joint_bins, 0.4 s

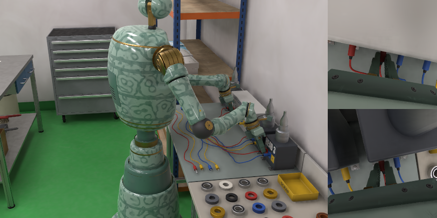R joints 17 35 -23 98 46 -103 64, 462 -374 58, 30 -30 -90, -18 -95 25, 12. L joints 40 8 -45 72 46 -90 54, 554 82 58, 36 -7 -93, -20 -98 -1, 12. Torso joints 393. Base. Camera -471 -1634 908, 30 87 -39, 94 -33 0

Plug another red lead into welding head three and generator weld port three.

120 130 131 140 132 120 134 1 122 131 130 140 133 114 135 0 128 129 128 128
